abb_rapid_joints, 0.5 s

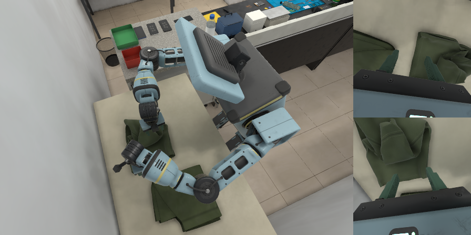R joints 124 16 -90 93 -83 91 -15, 484 -19 175, 0 0 -100, -100 -5 0, 66. L joints 107 20 -69 75 71 -99 -130, 619 124 153, 12 0 -99, -1 -100 0, 63. Torso joints 403. Base. Camera 498 403 1041, -15 -46 -88, -93 36 -3
T_ROB_R: MoveAbsJ [123.8,15.7,-90.4,93.4,-83.1,91.0,-14.9], vmax, fine, tool0;
T_ROB_R: g_MoveTo 65.8;
T_ROB_L: MoveAbsJ [107.4,20.2,-69.3,74.8,71.1,-99.5,-130.3], vmax, fine, tool0;
T_ROB_L: g_MoveTo 63.0;
Set_torso [403.3];
Set_base [0.0,0.0,0.0];

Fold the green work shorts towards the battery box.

T_ROB_R: MoveAbsJ [120.4,10.3,-90.5,92.0,-86.6,89.8,-49.0], vmax, fine, tool0;
T_ROB_L: MoveAbsJ [106.9,11.5,-70.8,63.7,69.0,-96.5,-132.0], vmax, fine, tool0;
T_ROB_L: g_MoveTo 66.0;
Set_base [0.0,0.1,0.0];
